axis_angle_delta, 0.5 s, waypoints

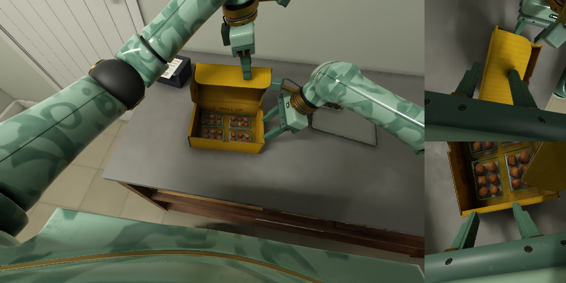R 480 -117 82, -1 43 -90, 100 5 1, 55. L 557 -26 230, 2 -26 -97, -100 -5 -1, 47. Base. Head 8 61. Camera 154 9 535, 48 7 -87, 14 -99 0

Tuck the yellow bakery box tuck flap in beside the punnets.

right position: 0.1 -0.1 -0.8; rotation: -0.85 0.49 0.18 0.5; gripper: 5.5
left position: -3.7 -0.1 -2.5; rotation: 0.05 -1.00 -0.09 5.6; gripper: 4.4
base: 0.0 0.0 0.0
